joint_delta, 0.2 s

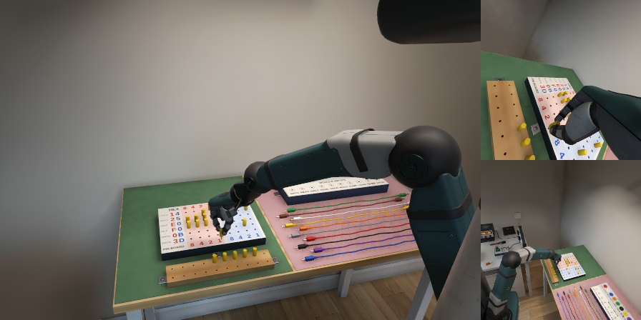R joints -44 21 103 19 0, 469 419 99, 0 0 -100, 72 70 0, 0, tips 15 35 124, 16 57 125, 7 44 67. Torso joints 488. Camera -274 411 692, 89 -5 -45, -4 -100 3

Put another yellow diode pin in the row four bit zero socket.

R549506491503497500t501513495i502487495m500500497
